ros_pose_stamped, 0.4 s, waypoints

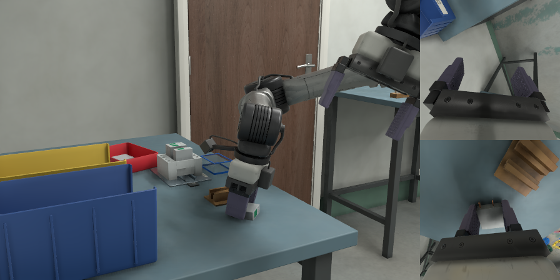R 545 -207 18, 14 -16 -98, -75 -66 0, 44. L 503 57 242, 39 -15 -91, -74 53 -41, 94. Base. Camera 959 516 360, -42 -87 -24, -90 44 -1
right_pose: {position: {x: 0.5446, y: -0.2070, z: 0.0176}, orientation: {x: 0.906, y: -0.411, z: 0.096, w: 0.044}}
right_gripper: {position: 0.0442}
left_pose: {position: {x: 0.5031, y: 0.0565, z: 0.2421}, orientation: {x: -0.456, y: 0.863, z: -0.163, w: 0.142}}
left_gripper: {position: 0.0940}
base: {forward: 0.0000, left: 0.0000, turn_left: 0.000}

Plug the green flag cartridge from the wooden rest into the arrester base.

right_pose: {position: {x: 0.5446, y: -0.2070, z: 0.0316}, orientation: {x: 0.904, y: -0.415, z: 0.096, w: 0.044}}
right_gripper: {position: 0.0337}
left_pose: {position: {x: 0.5032, y: 0.0521, z: 0.2401}, orientation: {x: -0.466, y: 0.857, z: -0.178, w: 0.129}}
left_gripper: {position: 0.0600}
